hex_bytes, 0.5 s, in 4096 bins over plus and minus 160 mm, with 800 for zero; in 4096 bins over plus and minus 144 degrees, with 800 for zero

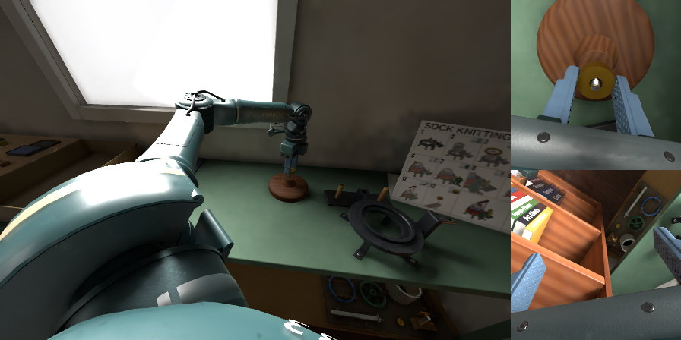R 449 73 -65, 0 100 0, -61 0 79, 110. L 134 375 526, 1 100 0, 60 0 80, 35. Base. Head 52 36. Camera 478, 0 59 81, 100 0 0

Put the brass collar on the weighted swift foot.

800800800800800800000809803902800800800FFF800800800800800
